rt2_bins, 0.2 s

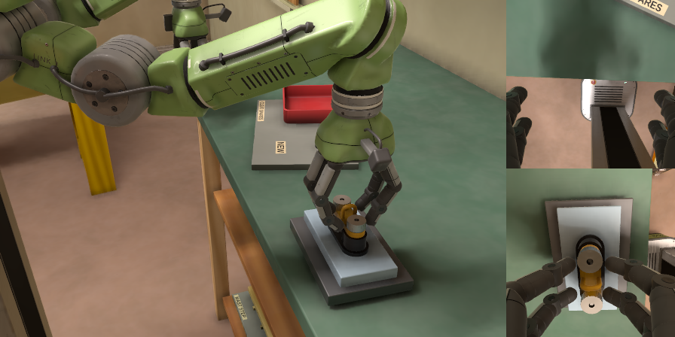R 453 -400 81, 1 1 -100, -100 9 0, 29, tips 19 -22 145, 18 23 146, -18 20 145, -18 -23 146. L 356 154 96, 0 0 -100, 0 -100 0, 126, tips 18 74 147, 18 -74 147, -18 -74 147, -18 74 147. Base. Camera 168 -927 491, 24 83 -50, 95 -30 -3

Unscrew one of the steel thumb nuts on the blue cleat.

0 128 128 128 128 128 128 193 128 128 129 128 127 129 128 129 129 128 128 128 128 128 128 128 128 128 0 128 128 128 128 128 128 128 128 128 128 128 128 128 128 128
